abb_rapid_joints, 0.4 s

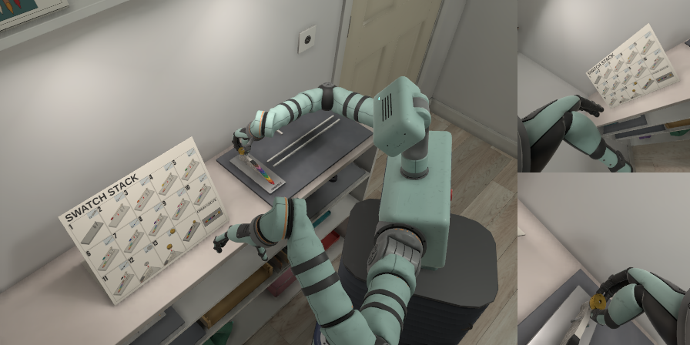R joints 77 49 -53 101 86 -125 132, 600 -178 71, 0 0 -100, 86 -51 0, 19, tips 11 24 104, 20 56 105, 5 55 105. L joints 26 107 29 114 137 -109 72, 420 357 329, 0 0 -100, -100 0 0, 81, tips 13 10 103, 18 -89 104, 3 -90 105. Torso joints 166. Base. Camera 235 859 1184, 19 -64 -75, -96 -29 0
T_ROB_R: MoveAbsJ [77.5,49.3,-53.3,100.5,86.4,-125.4,131.8], vmax, fine, tool0;
T_ROB_R: g_MoveTo 19.1;
T_ROB_R: Set_thumb [10.9,23.9,104.0];
T_ROB_R: Set_index [19.8,56.3,104.6];
T_ROB_R: Set_middle [5.0,54.9,104.5];
T_ROB_L: MoveAbsJ [26.3,107.3,29.4,113.8,136.7,-108.7,72.5], vmax, fine, tool0;
T_ROB_L: g_MoveTo 80.6;
T_ROB_L: Set_thumb [12.7,10.3,103.3];
T_ROB_L: Set_index [17.8,-89.0,104.3];
T_ROB_L: Set_middle [3.5,-89.5,105.3];
Set_torso [166.1];
Set_base [0.0,0.0,0.0];

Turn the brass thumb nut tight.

T_ROB_R: MoveAbsJ [80.1,47.8,-56.0,98.1,91.2,-131.5,142.6], vmax, fine, tool0;
T_ROB_R: g_MoveTo 25.5;
T_ROB_R: Set_thumb [11.6,20.9,103.3];
T_ROB_R: Set_index [19.7,60.6,104.6];
T_ROB_R: Set_middle [5.0,59.3,104.6];
T_ROB_L: MoveAbsJ [26.4,107.2,29.4,113.8,136.7,-108.8,72.5], vmax, fine, tool0;
